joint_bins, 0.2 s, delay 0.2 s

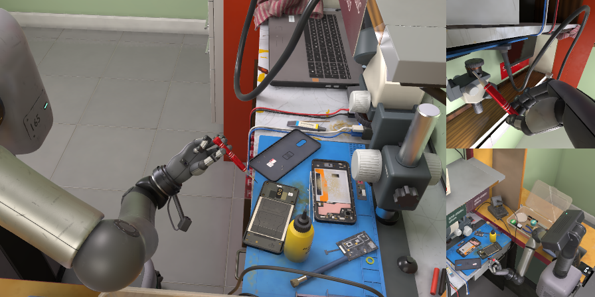R joints 72 23 49 109 -73 97 -172, 437 34 95, 72 -18 67, 26 96 -3, 6, tips 13 29 104, 20 47 105, 5 47 104, -9 37 47. Torso joints 663. Camera 487 -531 654, -6 71 -70, 100 9 0

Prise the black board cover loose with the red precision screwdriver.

133 133 142 143 159 122 130 0 128 128 128 128 128 128 128 128 128 128 128 128 128
